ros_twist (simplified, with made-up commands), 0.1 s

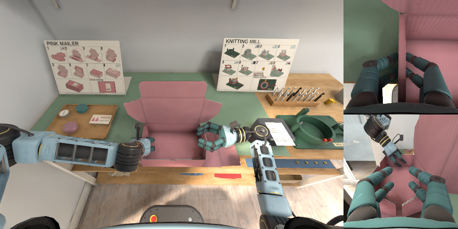R 393 -118 897, 0 100 -10, 100 0 1, 32, tips 18 -24 131, 19 24 131, -19 26 131, -19 -23 131. L 401 123 829, 60 -1 -80, 0 -100 0, 5, tips 19 12 129, 19 -9 128, -19 -10 128, -19 12 128. Base. Head 0 51. Camera 124 0 1372, 63 0 -78, 0 -100 0

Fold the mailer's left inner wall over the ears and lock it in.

right_twist: {linear: {x: 0.000, y: 0.000, z: 0.000}, angular: {x: 0.00, y: 0.00, z: 0.00}}
right_gripper: {position: 0.033}
right_thumb: {thumb_x: 0.000, thumb_y: 0.000, thumb_z: 0.000}
right_index: {index_x: 0.000, index_y: 0.000, index_z: 0.000}
right_middle: {middle_x: 0.000, middle_y: 0.000, middle_z: 0.000}
right_ring: {ring_x: 0.000, ring_y: -0.007, ring_z: 0.010}
left_twist: {linear: {x: 0.000, y: 0.000, z: 0.000}, angular: {x: 0.00, y: 0.00, z: 0.00}}
left_gripper: {position: 0.000}
left_thumb: {thumb_x: 0.000, thumb_y: 0.000, thumb_z: 0.000}
left_index: {index_x: 0.000, index_y: -0.015, index_z: 0.003}
left_middle: {middle_x: 0.000, middle_y: 0.000, middle_z: 0.000}
left_ring: {ring_x: 0.000, ring_y: 0.000, ring_z: 0.000}
cmd_vel: {linear: {x: 0.000, y: 0.000}, angular: {z: 0.00}}
head: {pan: 0.00, tilt: 0.00}
